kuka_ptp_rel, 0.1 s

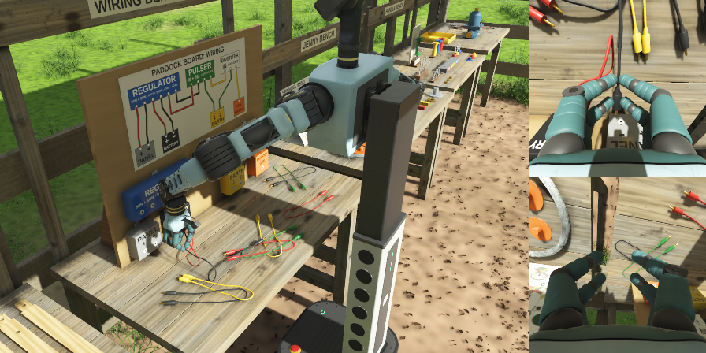R joints -41 51 37 133 61 -98 -84, 297 -400 239, 7 2 -100, -17 99 0, 36, tips 19 -26 131, 19 26 131, -19 26 131, -19 -26 131. L joints 62 76 -100 93 80 -51 -69, 394 435 92, 4 -1 -100, -1 100 -1, 1, tips 19 9 129, 19 -8 129, -19 -13 131, -19 10 131. Torso joints 858. Base. Camera -492 1227 992, 50 -72 -49, -83 -56 -2

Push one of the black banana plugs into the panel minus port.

R: PTP_REL {A1 -0.12, A2 -0.13, A3 0.13, A4 0.11, A5 -0.04, A6 -0.02, A7 -0.06}
R: GRIP(36.4)
L: PTP_REL {A1 -0.03, A2 -2.00, A3 0.25, A4 -2.92, A5 1.22, A6 0.04, A7 -1.39}
L: GRIP(0.0)
